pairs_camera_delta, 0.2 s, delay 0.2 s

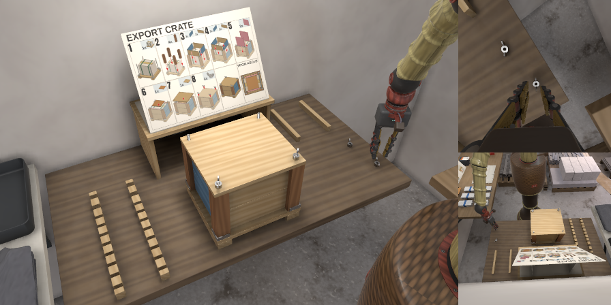R 512 -5 1257, 1 75 67, 100 5 -8, 27. Base. Camera 917, -3 -74 -67

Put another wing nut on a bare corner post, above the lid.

position x=+3 y=+6 z=+9 rotation rx=+0.6 ry=-0.3 rz=-0.6 | base forward=+0 left=+0 turn_left=+0.0
